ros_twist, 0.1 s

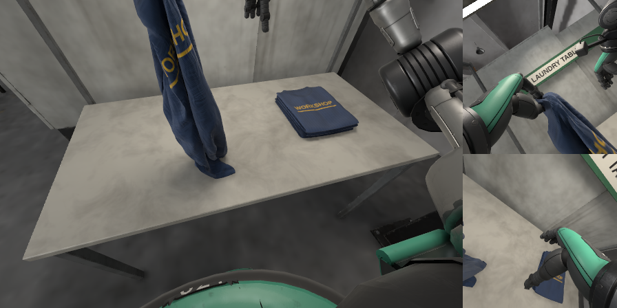R 601 -221 465, 0 0 -100, 100 0 0, 96, tips 15 -12 123, 21 106 124, 4 106 125, -13 107 122, -28 104 102. L 527 14 587, 76 -24 -61, -58 18 -80, 1, tips 15 -35 125, 22 -52 126, 9 -51 126, -12 -47 122, -27 -86 110. Base. Head -15 48. Camera 93 -20 596, 62 -17 -77, -26 -97 1

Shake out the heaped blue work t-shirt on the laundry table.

right_twist: {linear: {x: 0.000, y: 0.000, z: 0.000}, angular: {x: 0.00, y: 0.00, z: 0.00}}
right_gripper: {position: 0.096}
right_thumb: {thumb_x: 0.000, thumb_y: 0.000, thumb_z: 0.000}
right_index: {index_x: 0.000, index_y: 0.000, index_z: 0.000}
right_middle: {middle_x: 0.000, middle_y: 0.000, middle_z: 0.000}
right_ring: {ring_x: 0.000, ring_y: 0.000, ring_z: 0.000}
right_little: {little_x: 0.000, little_y: 0.000, little_z: 0.000}
left_twist: {linear: {x: 0.014, y: 0.016, z: 0.228}, angular: {x: -0.16, y: -0.42, z: -0.11}}
left_gripper: {position: 0.000}
left_thumb: {thumb_x: 0.000, thumb_y: 0.000, thumb_z: 0.000}
left_index: {index_x: 0.000, index_y: 0.000, index_z: 0.000}
left_middle: {middle_x: 0.000, middle_y: 0.000, middle_z: 0.000}
left_ring: {ring_x: 0.000, ring_y: 0.000, ring_z: 0.000}
left_little: {little_x: 0.000, little_y: 0.000, little_z: 0.000}
cmd_vel: {linear: {x: 0.000, y: 0.000}, angular: {z: 0.00}}
head: {pan: 0.00, tilt: 0.00}
